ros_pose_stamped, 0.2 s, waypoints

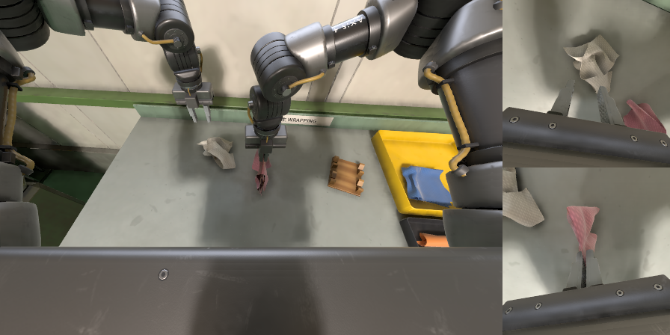R 434 -39 162, 0 0 -100, 2 -100 0, 3. L 582 175 191, 0 0 -100, 1 -100 0, 37. Base. Head 0 58. Camera 120 0 602, 53 0 -85, 0 -100 0
right_pose: {position: {x: 0.4337, y: -0.0387, z: 0.1615}, orientation: {x: -1.000, y: -0.008, z: 0.001, w: 0.001}}
right_gripper: {position: 0.0031}
left_pose: {position: {x: 0.5822, y: 0.1746, z: 0.1915}, orientation: {x: -1.000, y: -0.003, z: -0.001, w: 0.002}}
left_gripper: {position: 0.0375}
base: {forward: 0.0000, left: 0.0000, turn_left: 0.000}
head: {pan: 0.001, tilt: 1.012}

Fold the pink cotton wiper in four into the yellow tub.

right_pose: {position: {x: 0.4330, y: -0.0396, z: 0.1613}, orientation: {x: -1.000, y: -0.009, z: 0.001, w: 0.001}}
left_pose: {position: {x: 0.5714, y: 0.1638, z: 0.1914}, orientation: {x: -1.000, y: 0.008, z: -0.001, w: 0.002}}
base: {forward: 0.0121, left: 0.0001, turn_left: 0.013}
